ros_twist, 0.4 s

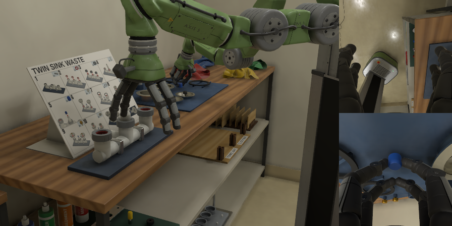R 252 -747 41, 12 -40 -91, 96 29 0, 16, tips 18 -17 146, 18 16 146, -18 6 143, -18 -6 143. L 679 268 213, 0 0 -100, 62 -78 0, 126, tips 18 74 147, 18 -74 147, -18 -74 147, -18 74 147. Base. Camera 874 1070 492, -29 -91 -31, -95 30 0

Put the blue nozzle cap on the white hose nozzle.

right_twist: {linear: {x: 0.109, y: 0.129, z: 0.107}, angular: {x: -0.01, y: 0.00, z: 0.25}}
right_gripper: {position: 0.001}
right_thumb: {thumb_x: 0.000, thumb_y: 0.000, thumb_z: 0.000}
right_index: {index_x: 0.000, index_y: 0.000, index_z: 0.000}
right_middle: {middle_x: 0.000, middle_y: 0.000, middle_z: 0.000}
right_ring: {ring_x: 0.000, ring_y: 0.000, ring_z: 0.000}
left_twist: {linear: {x: 0.000, y: 0.000, z: 0.000}, angular: {x: 0.00, y: 0.00, z: 0.00}}
left_gripper: {position: 0.126}
left_thumb: {thumb_x: 0.000, thumb_y: 0.000, thumb_z: 0.000}
left_index: {index_x: 0.000, index_y: 0.000, index_z: 0.000}
left_middle: {middle_x: 0.000, middle_y: 0.000, middle_z: 0.000}
left_ring: {ring_x: 0.000, ring_y: 0.000, ring_z: 0.000}
cmd_vel: {linear: {x: 0.000, y: 0.000}, angular: {z: 0.000}}
